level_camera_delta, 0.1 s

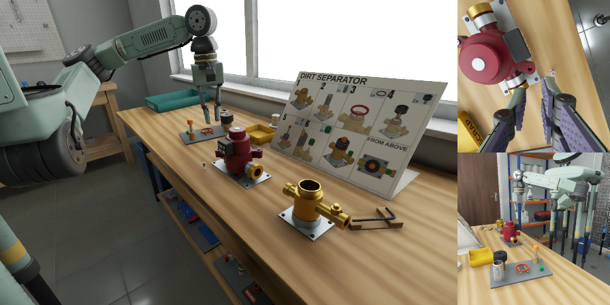R -65 202 655, 0 100 0, -98 0 -19, 17. Base. Camera 390, -3 45 89, 100 7 0

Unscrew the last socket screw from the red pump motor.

R553501485500522500497 B500500500
